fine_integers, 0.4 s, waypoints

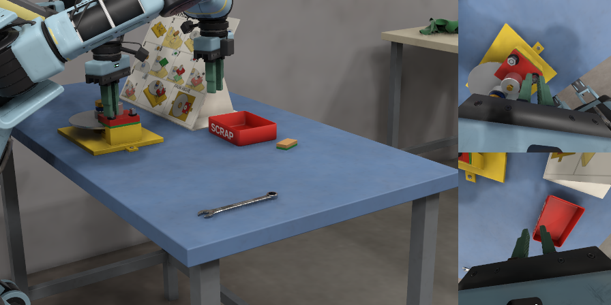R 568 -149 133, -1 0 -100, 87 50 -1, 22. L 341 -59 92, 0 0 -100, -86 -51 0, 12. Base. Camera -326 -1636 533, 50 81 -31, 84 -54 -2
56785,-14904,13253,-15664,-27173,132,2249,34118,-5911,9216,-27268,15493,-8,1232,0,0,0

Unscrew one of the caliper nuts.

56808,-14895,13241,-15664,-27171,134,2249,34132,-5910,9215,-31222,3041,31,0,-15,2,0
